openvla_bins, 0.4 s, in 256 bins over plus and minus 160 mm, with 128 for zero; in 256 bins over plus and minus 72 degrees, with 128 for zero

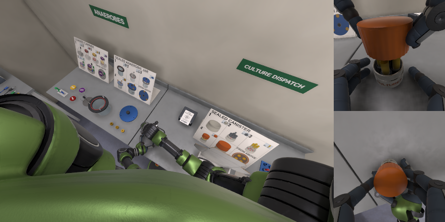R -129 168 893, 0 45 89, 64 68 -35, 51, tips 0 -33 144, 12 35 147, -12 35 146. L -132 207 958, 46 -58 67, 83 56 -9, 75, tips 0 47 146, 12 -45 147, -12 -46 147. Base. Camera 1789, 0 -45 -89

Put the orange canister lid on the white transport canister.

128 128 128 128 128 128 74 128 128 128 128 128 128 128 128 128 128 128 129 128 128 128 152 128 128 128 128 121 128 128 138 128 128 128 128
